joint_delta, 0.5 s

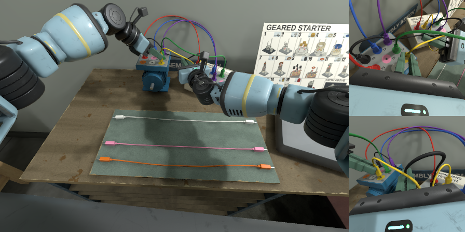R joints 105 12 -107 71 -22 -41 118, 745 17 1012, 93 37 -3, 37 -93 1, 3. L joints 112 23 -87 48 115 -55 -40, 741 123 1033, 38 -59 -71, -84 -54 1, 11. Torso joints 441. Base. Camera 171 8 1347, 63 6 -77, 9 -100 0

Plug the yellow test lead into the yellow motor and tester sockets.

R498521504513489504503501 L500500499500500499501489 B500500500
